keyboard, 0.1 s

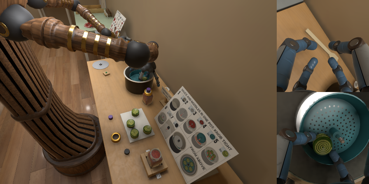R 71 702 909, -13 99 9, 55 -1 84, 53, tips 0 -36 179, 133 0 168, 1 37 178, -132 0 167. L -58 635 1272, 68 64 35, 51 -76 40, 46, tips 0 32 179, 33 0 179, 0 -33 178, -33 0 179. Base. Camera 804, 2 69 73, 100 -3 0

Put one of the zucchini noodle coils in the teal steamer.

R> z8 L> x1
